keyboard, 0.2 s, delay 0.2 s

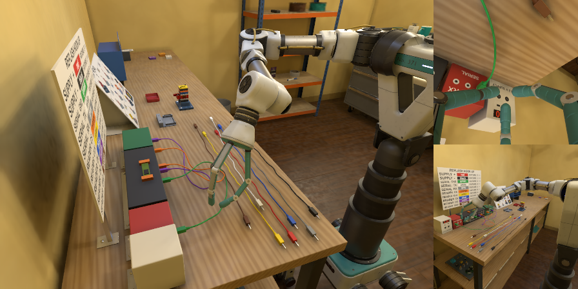R -2 454 473, -35 78 -51, 50 -31 -81, 20, tips 0 -17 199, 14 9 199, -14 8 200. Base. Camera 567, 0 53 85, 100 0 0

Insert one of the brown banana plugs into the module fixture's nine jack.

> d15 f4 w7 i2 q8
